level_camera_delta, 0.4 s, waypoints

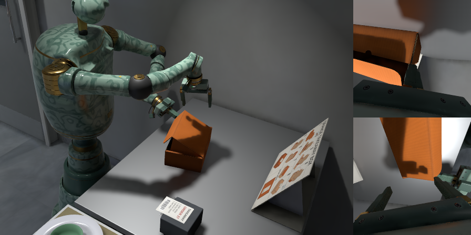R 137 753 1304, 17 98 9, -96 14 26, 110. L 68 887 1382, 81 33 -48, 51 0 86, 0. Base. Camera 980, 3 54 84, 100 -6 0

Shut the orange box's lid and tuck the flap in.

R504447447500500497500 L499501501501500501500 B500500500
